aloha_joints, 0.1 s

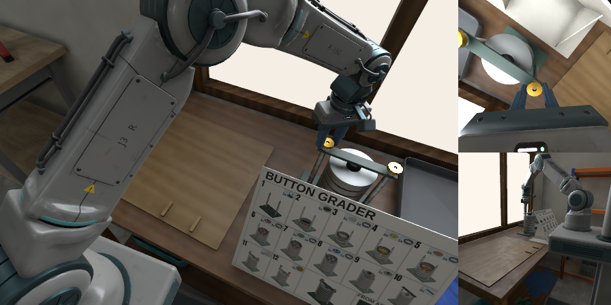R joints 22 46 -22 77 18 60 101, 562 -348 247, 0 0 -100, -54 84 0, 31. Torso joints 588. Base. Camera 59 -265 753, 59 21 -78, 35 -94 2
[0.376, 0.810, -0.385, 1.347, 0.319, 1.045, 1.755, 0.29, 0.588, 0.000, 0.000, 0.000]

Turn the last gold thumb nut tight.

[0.374, 0.810, -0.386, 1.349, 0.321, 1.039, 1.761, 0.00, 0.588, 0.000, 0.000, -0.001]
